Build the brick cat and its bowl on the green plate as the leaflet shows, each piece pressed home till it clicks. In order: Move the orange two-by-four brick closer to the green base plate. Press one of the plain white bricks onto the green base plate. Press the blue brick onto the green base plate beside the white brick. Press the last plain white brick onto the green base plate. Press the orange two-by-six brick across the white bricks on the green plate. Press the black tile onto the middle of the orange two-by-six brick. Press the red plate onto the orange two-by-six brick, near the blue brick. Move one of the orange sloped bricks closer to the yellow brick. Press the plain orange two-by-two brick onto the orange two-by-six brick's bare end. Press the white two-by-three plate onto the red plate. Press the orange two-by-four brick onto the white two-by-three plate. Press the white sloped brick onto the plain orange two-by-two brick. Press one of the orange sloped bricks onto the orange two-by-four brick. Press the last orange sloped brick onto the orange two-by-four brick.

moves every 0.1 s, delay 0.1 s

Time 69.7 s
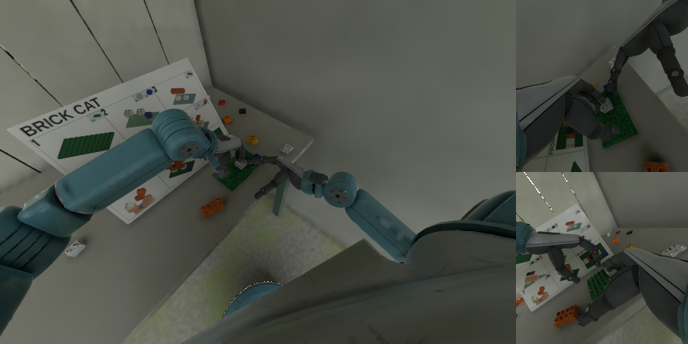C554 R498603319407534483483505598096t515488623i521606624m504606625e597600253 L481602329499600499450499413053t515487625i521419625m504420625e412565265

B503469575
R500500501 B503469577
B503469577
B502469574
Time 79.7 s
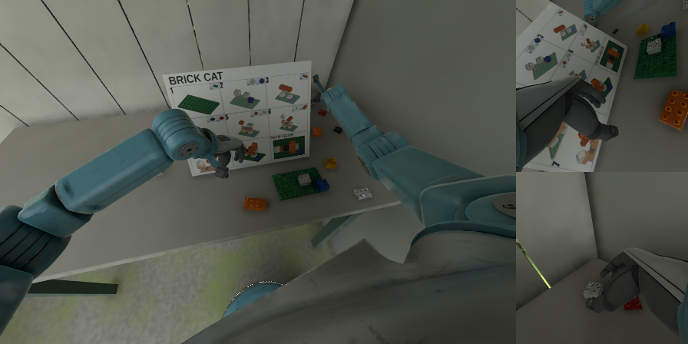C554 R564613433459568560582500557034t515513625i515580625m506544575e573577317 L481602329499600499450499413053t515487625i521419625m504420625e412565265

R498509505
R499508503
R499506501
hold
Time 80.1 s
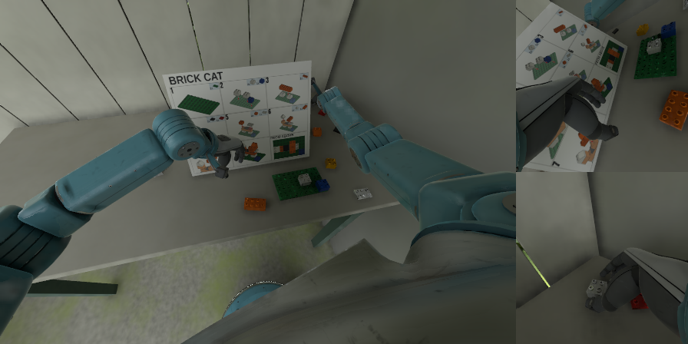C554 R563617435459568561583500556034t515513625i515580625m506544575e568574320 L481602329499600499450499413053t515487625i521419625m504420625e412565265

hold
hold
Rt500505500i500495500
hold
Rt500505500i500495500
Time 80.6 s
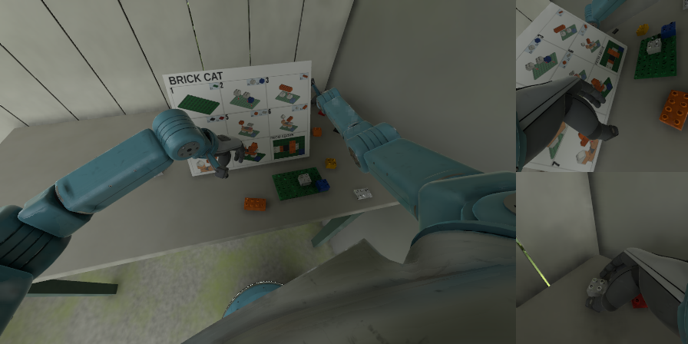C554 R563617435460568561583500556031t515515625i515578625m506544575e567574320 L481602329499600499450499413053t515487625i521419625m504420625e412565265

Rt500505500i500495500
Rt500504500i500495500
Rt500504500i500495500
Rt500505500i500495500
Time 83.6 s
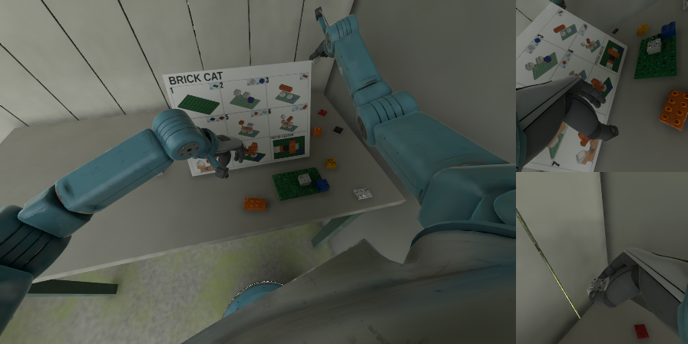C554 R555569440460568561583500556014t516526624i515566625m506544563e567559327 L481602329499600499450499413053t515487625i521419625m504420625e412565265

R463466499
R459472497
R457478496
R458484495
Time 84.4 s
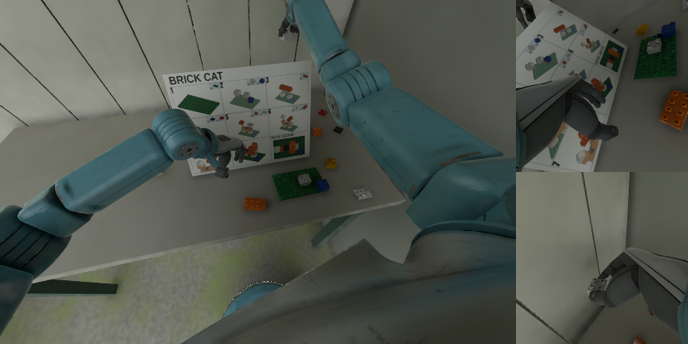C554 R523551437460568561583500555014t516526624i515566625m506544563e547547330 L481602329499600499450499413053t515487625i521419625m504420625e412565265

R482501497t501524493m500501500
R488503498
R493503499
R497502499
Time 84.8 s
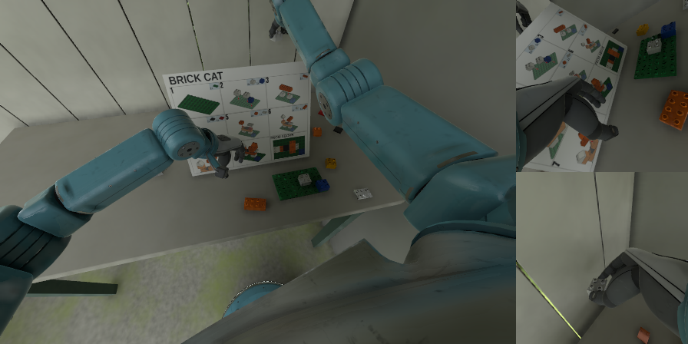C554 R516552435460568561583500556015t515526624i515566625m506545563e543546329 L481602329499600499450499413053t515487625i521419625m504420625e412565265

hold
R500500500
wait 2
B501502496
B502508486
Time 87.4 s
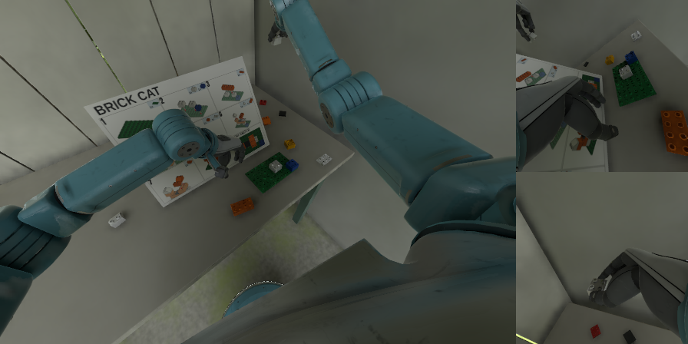C554 R515554432456568559580500560015t515526624i515566625m506545563e545551329 L481602329499600499450499413053t515487625i521419625m504420625e412565264

R498517466500483500500
R497520460500481500500
R497522456500481500500
R497522456500480501500e537532479
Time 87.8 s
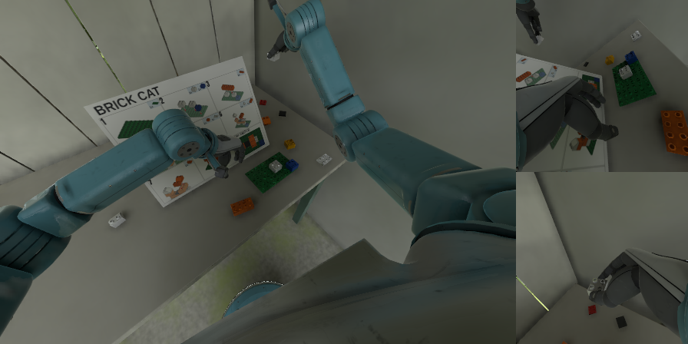C554 R514561416443568546562499578015t515526624i515566625m506545563e558568324 L481602329499600499450499413053t515487625i521419625m504420625e412565265

R496522456500480501500e536526478
R496523456500480500500e534523477
R496523456500480500500
R496523457500480500500
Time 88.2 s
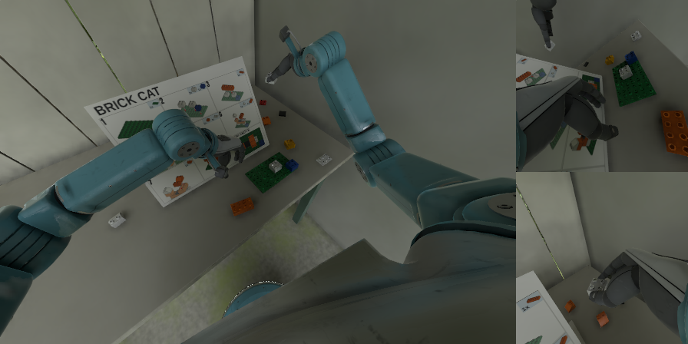C554 R512571396432568529538498592015t515526624i515566625m506545563e572581315 L481602329499600499450499413053t515487625i521419625m504420625e412565265

R496523457500480501500
R495523457499480501500
R495523457499480500500
R495523457500481500500
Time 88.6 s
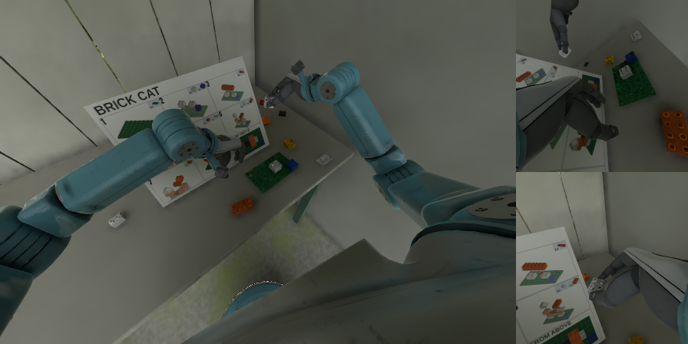C554 R510581377427567509510498599015t515526624i515566625m506545563e585587304 L481602329499600499450499413053t515487625i521419625m504420625e412565265

R496524458500481501500
R496524458500480501500
R495525458500480500500
R494525458500481500500
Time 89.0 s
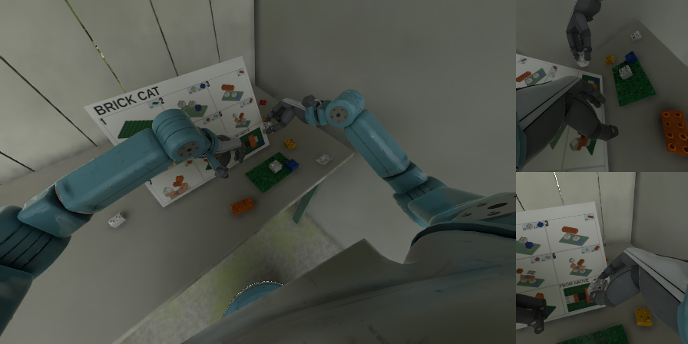C554 R508591358427567488481498598015t515526624i515566625m506545563e595589294 L481602329499600499450499413053t515487625i521419625m504420625e412565265

R495525460500481500500
R495524462500481500500
R496524467500482500500
R496522473500483500500
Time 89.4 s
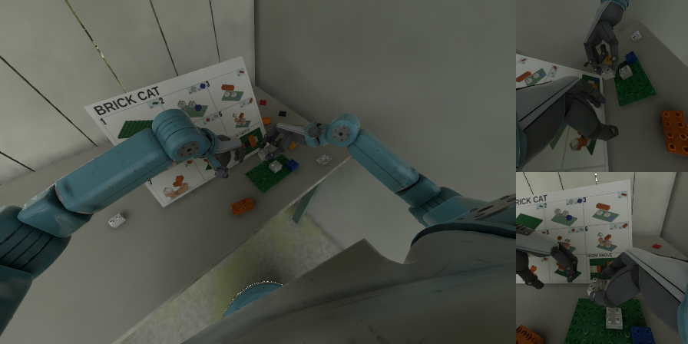C554 R506602340433567469455497589015t515526624i515566625m506545563e601589287 L481602329499600499450499413053t515487625i521419625m504420625e412565265

R497520479500486500500
R498518485500490500500
R499514491500494500500
R499510497
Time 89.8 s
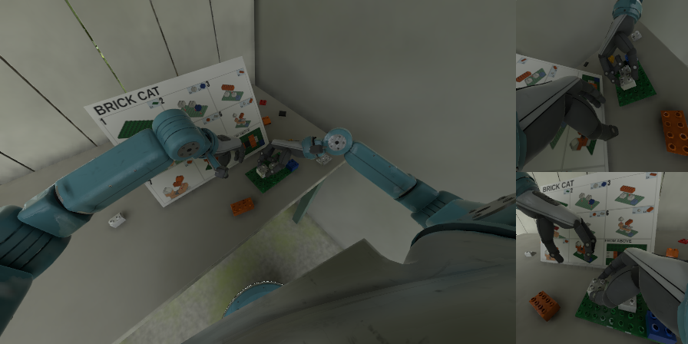C554 R505610331440567457440497580015t515526624i515566625m506545563e602590285 L481602329499600499450499413053t515487625i521419625m504420625e412565265

R500506499t503524492
R500503500
hold
hold
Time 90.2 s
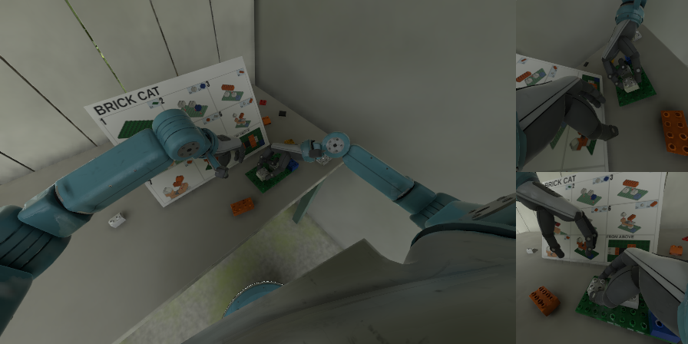C554 R505612331440567457439497579015t515526624i515566625m506545563e601591284 L481602329499600499450499413053t515487625i521419625m504420625e412565265

hold
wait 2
R500501500501498499500
R499502500501497498500
R498503500501497498500
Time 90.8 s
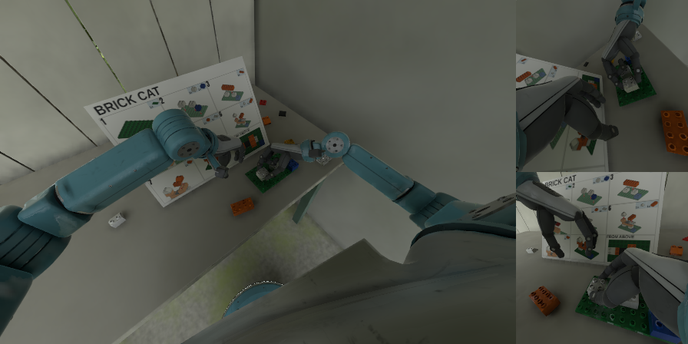C554 R505612331441568456438497579014t515526624i515566625m506545563e601591284 L481602329499600499450499413053t515487625i521419625m504420625e412565265

R497504501
R497504501
hold
R499501500
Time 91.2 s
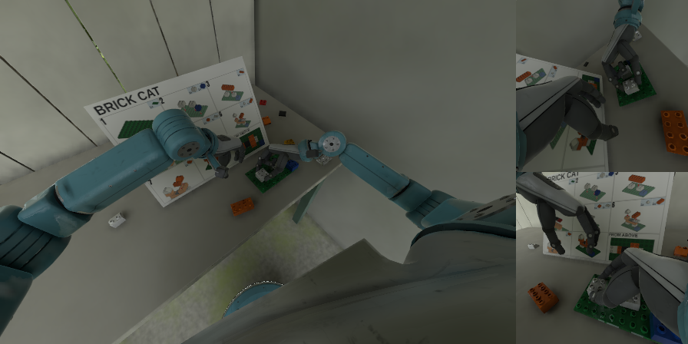C554 R504614331443569455436497577014t515526624i515566625m506545563e600591286 L481602329499600499450499413053t515487625i521419625m504420625e412565265

R499501500
R499502501
R499502501
R498502501
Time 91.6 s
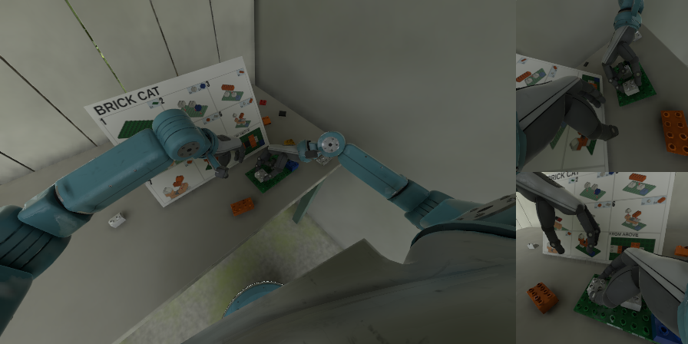C554 R504614331443569455436497577014t515526624i515566625m506545563e599591286 L481602329499600499450499413053t515487625i521419625m504420625e412565265

hold
R498502501
hold
R500502500
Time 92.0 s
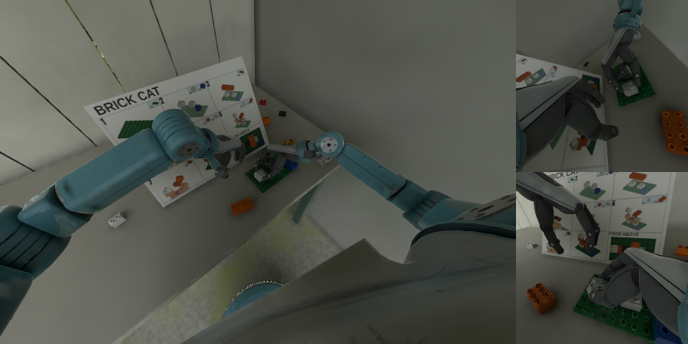C554 R503615332443569455436497577015t516526624i515566625m506545563e598592286 L481602329499600499450499413053t515487625i521419625m504420625e412565265

R501503499
R502505498499500499500
R502506498
R502507498
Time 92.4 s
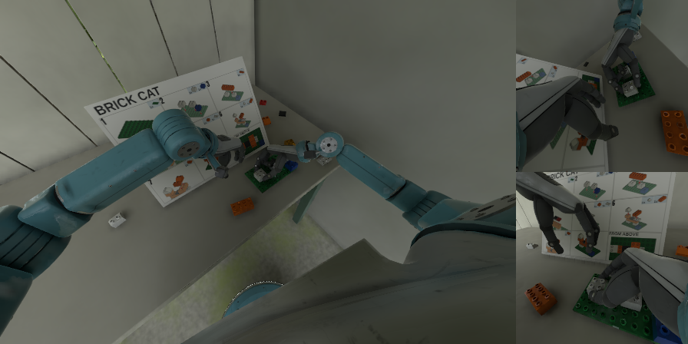C554 R503615332443569455436497577014t516527624i515567625m506545563e599592286 L481602329499600499450499413053t515487625i521419625m504420625e412565265

R502507498
R501507498t499522493
hold
R501503498500500499500
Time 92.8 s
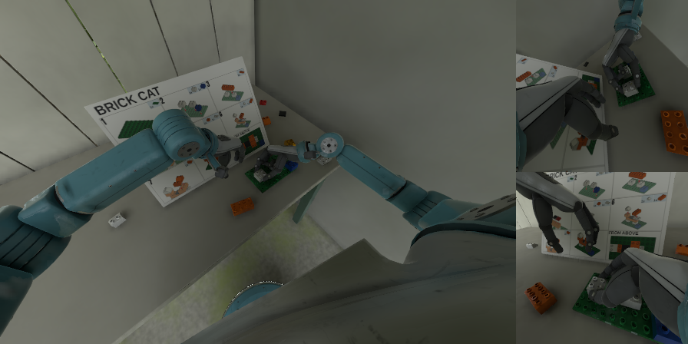C554 R503616332443569455436497577014t517527624i515567625m506545563e599592286 L481602329499600499450499413053t515487625i521419625m504420625e412565265

R501500499
R501500500
R501500500
hold
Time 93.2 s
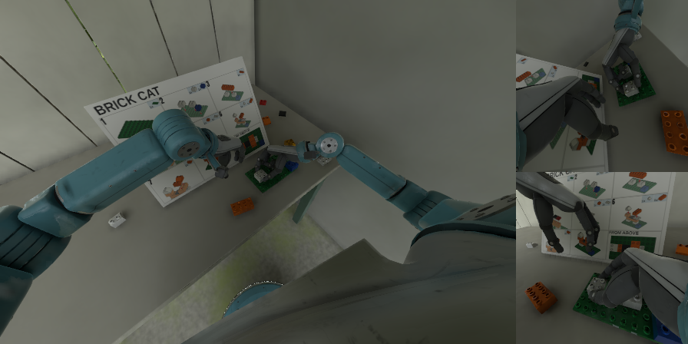C554 R503615331443569455436498577014t516527624i515567625m506545563e599592286 L481602329499600499450499413053t515487625i521419625m504420625e412565265

hold
Rt500517495i503481494
Rt500506499i501494499
Rt500499500i500501500
R500500500t500499500i500501500
Rt500498500i500502500
Rt500498500i500502500
R500496500t500494500i500505500m500500502
R501493499t499489500i500510500m500499506
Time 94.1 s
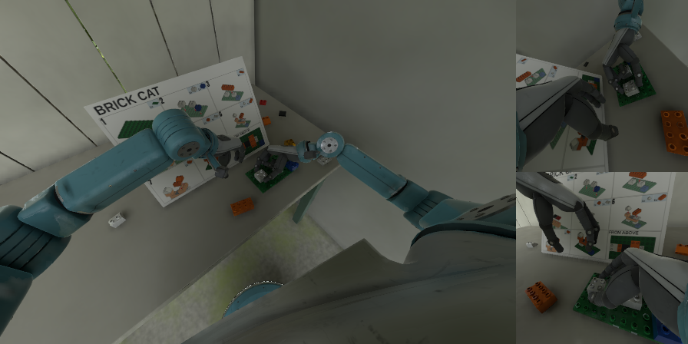C554 R503615331444569455436498577019t516524624i515571626m506545563e599591286 L481602329499600499450499413053t515487625i521419625m504420625e412565265

R504490496m500500506
R507489492m500500506
R509492489m500500505
R510497488m500499505
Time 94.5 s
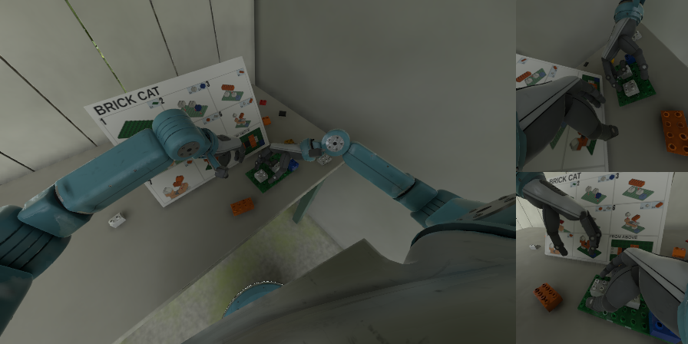C554 R506611329444570455436498577034t515514624i515580626m506544570e602590285 L481602329499600499450499413053t515487625i521419625m504420625e412565265

R508500490
R505501494
R502504497
R501507499
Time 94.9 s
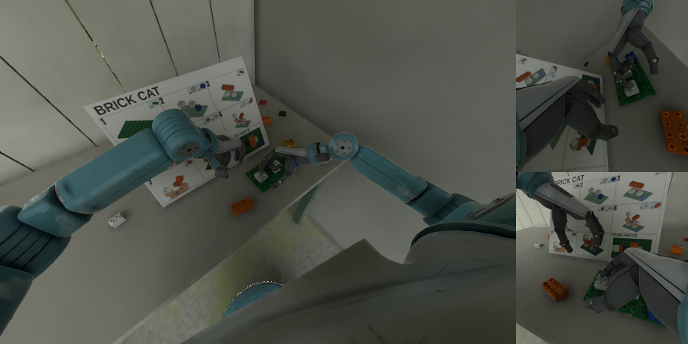C554 R508611325444569455436498577034t515513624i515580626m506543574e606588282 L481602329499600499450499413053t515487625i521419625m504420625e412565265

R501508499499500499500
R501509499498500498500
R500514498497499497500
R500518498496499496500
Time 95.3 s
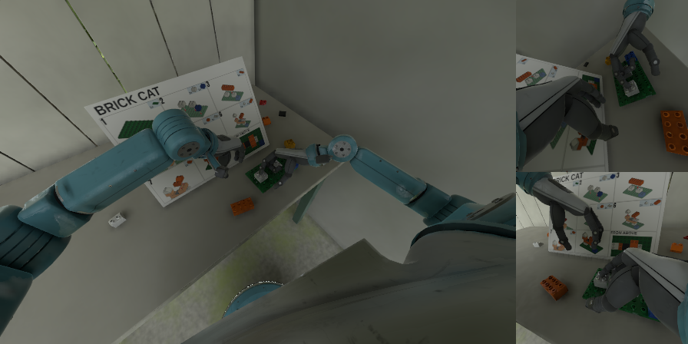C554 R509613326443569455437498577034t515513624i517580625m506543574e606588281 L481602329499600499450499413053t515487625i521419625m504420625e412565265

R501521497496499495500
R501522496496498494500i495502500
R501522495
R500521494i492503500
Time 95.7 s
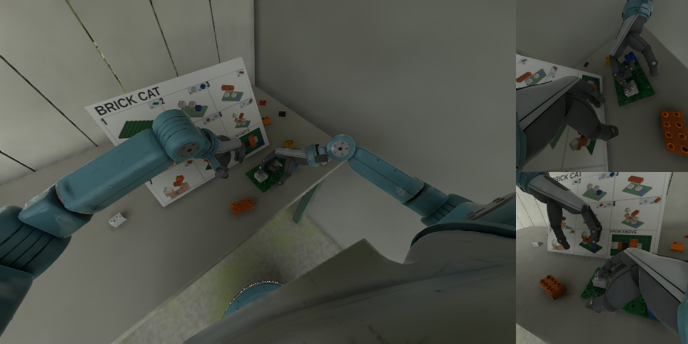C554 R509614327444569455436498577033t515513624i520578625m506543574e605588283 L481602329499600499450499413053t515487625i521419625m504420625e412566265

R500515495496500495500
R500509495497500496500i491504501
R500505497499500498500i491503501
R500502498i492503500
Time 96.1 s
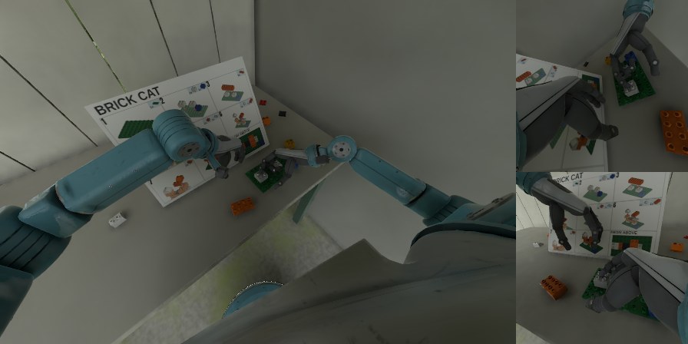C554 R509613326443569455436497577034t515513624i517580625m506543574e605588281 L481602329499600499450499413053t515487625i521419625m504420625e412566265

R500502499499500498500i493503500
R500502501
hold
Ri497503499
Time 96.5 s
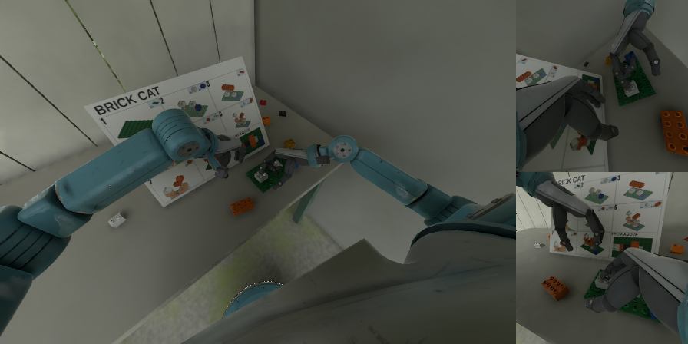C554 R508612325443569456436497577034t515513624i513580626m506543574e606588281 L481602329499600499450499413053t515487625i521419625m504420625e412565265

hold
Ri498503499
hold
Ri499502499 Lt500502501i500497501m500505499
Lt500510501i498488501m500517489
Lt500519500i496482500m501531471
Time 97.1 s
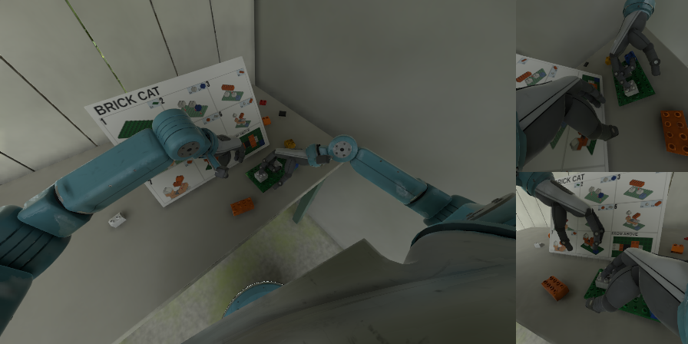C554 R508612325443569455436497577034t515513624i513581625m506543574e606588281 L481602329499600499450499413053t515488625i521419626m504421625e412565265

Ri500502500 Lt500521498i495481498m502531458
Ri500501501 Lt500516497i496486497m502517464
Li498493498m501506478
Ri500501501
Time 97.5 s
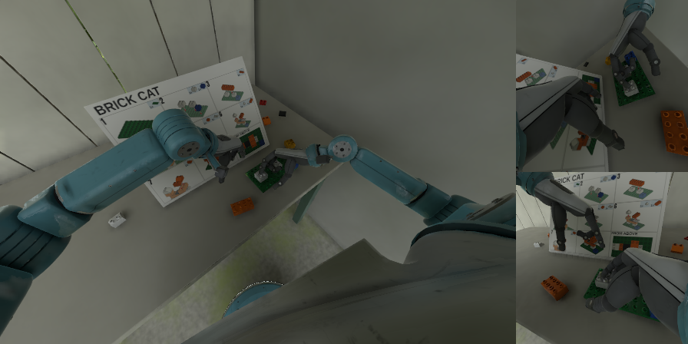C554 R509612325443569455436497577035t515513624i514581625m506543574e606588281 L481602329499600499450499413068t515509624i516397625m506455584e412565265

Lm500501496
R500502500i500501500 L500499500t500493502i500503501
R500497500 L500494499t500487502i500508502
R501492503i500501500 L499487498500499500500t500484501i500511501
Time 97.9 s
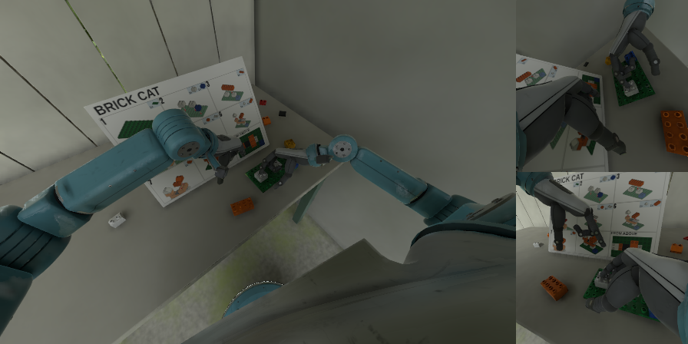C554 R509612326443569456437498577034t515513624i515581626m506543574e606588281 L481602329499600499450499413071t515511623i515395624m506457575e412565265

R504487512500502498500 L496479494501496498500t500488500i500512501
R508485521501505497500i501499500 L491473489501494497500t500491500i500511500
R512486531501508494500 L482471483502490495500t500490500i500512500
R515488538502510492500 L475473478503486494500t500493500i500510500
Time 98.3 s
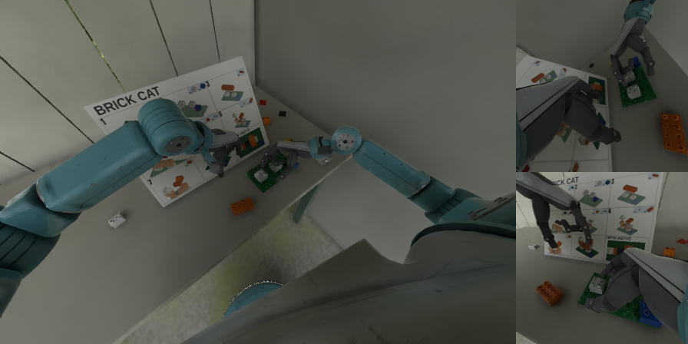C554 R510608329444570457438499579035t515513624i515582626m506543574e606585284 L480595327501600500453500412048t515496625i515408626m506457574e409563264

R516490542502513491500 L468479477503484493500i500504500
R517491542502514490500 L464484478503483492500t500499500i500501500
R517493543503515489500 L460488481503483492500t500492499i500508499m500500498
R516494544503515489500 L458491482503483492500t500501500i500501500m500499500e470502464
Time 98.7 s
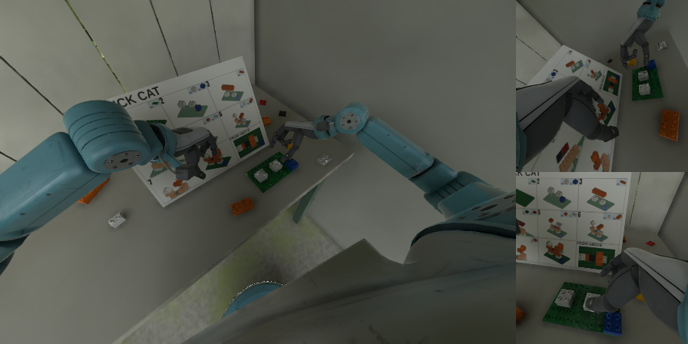C554 R516604346446578467452503588034t515513624i515581626m506543574e606580292 L469584318509599506473508404036t515488625i515418626m506457574e397564254

R516494544503515489500 L457494484503483493500t501492499i501509499m500500499e472501461
R516494544503515489500 L457497485503483493500t500502500i500497500m500500501e476502459
R517495544503515489500 L456499486503483492500e479502457
R516497544503515489500 L455501488503483492500e481500456
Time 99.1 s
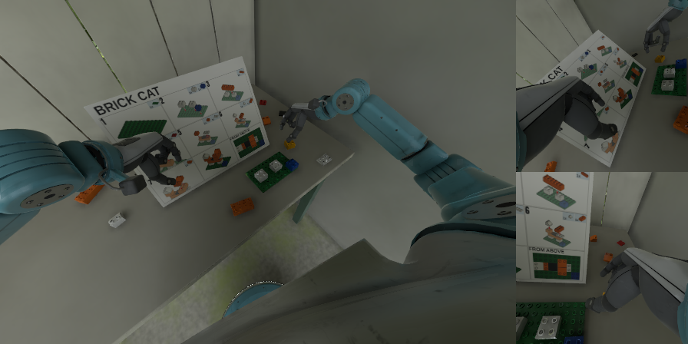C554 R525601367455588483476506597034t515513624i515581626m506543574e601577301 L449581310519597516503516401027t515483624i516424625m506456573e385565237

R515497542503515489500 L455502490503483492500
R514496539503514489500 L456503491503483492500
R512497535503513490500 L455504492504482493500
R510498531503512491500 L455506494504482493500
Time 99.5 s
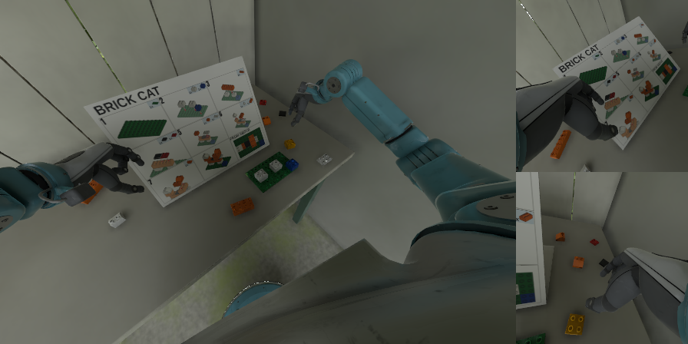C554 R532599386467594495498505600034t515513624i515581626m506543574e593575310 L430581306526593526530518406033t515486624i515420625m506457574e378564218

R509499525502509493500 L455507495503483492500
R507499520501507495500 L455508496503483492500
R505500515501504497500 L455510498504483493500
R504500510501502498500 L456511499504482493500e499492479
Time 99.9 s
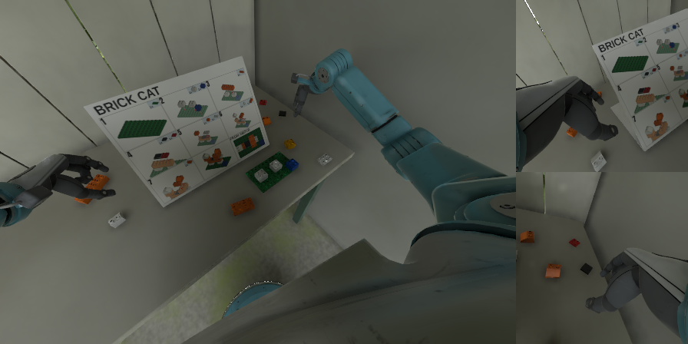C554 R536599398477597501513502599034t515513624i515581626m506543574e585572315 L411583304528588538555518418033t515486624i515420625m506457574e376562202

R502500505 L457513501503482492500
L458514503504483492500
R500501500 L459517505504483493500
L460519508503482493500
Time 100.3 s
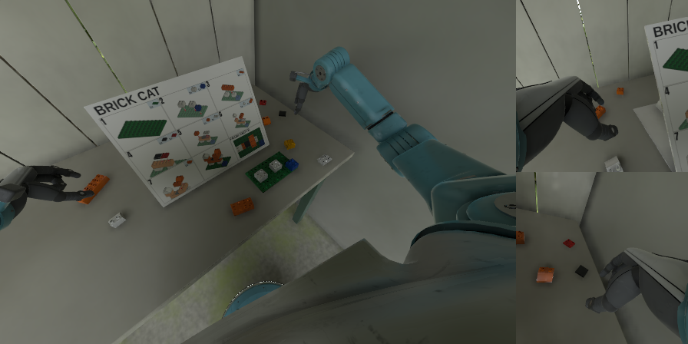C554 R537599400479598502514501599034t515513624i515581626m506543574e584572317 L392589305526583550576514436033t515486624i515420625m506457574e376560195

L463522511503482492500
L467525513504483492500
L475528514504484493500
L483528514503485494500
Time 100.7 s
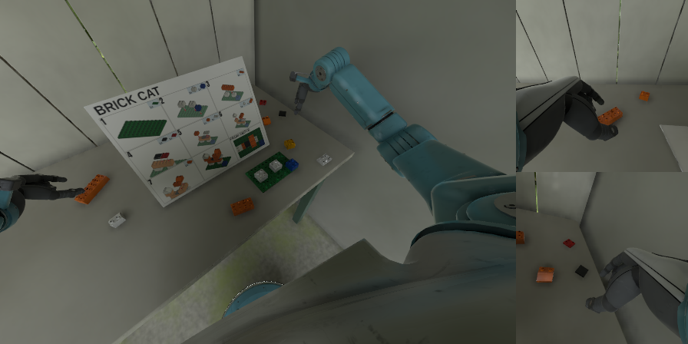C554 R537599400479598502514501599034t515513624i515581626m506543574e584572316 L376598309522577560591507458033t515486624i515420625m506457574e378566197

L491526512502487495500
L496523509502490497500e509516512
L499518505501494498500e506510507
L500512502
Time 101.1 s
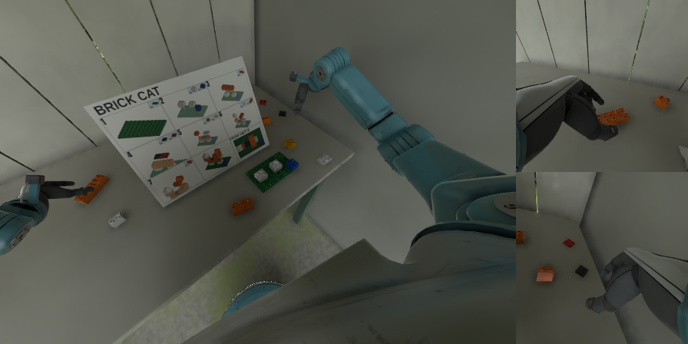C554 R537599400479598502514501599034t515513624i515581626m506543574e584572316 L370609314516573567597501476033t515486624i515420625m506457574e383576203

L500507500500499500500
hold
hold
hold
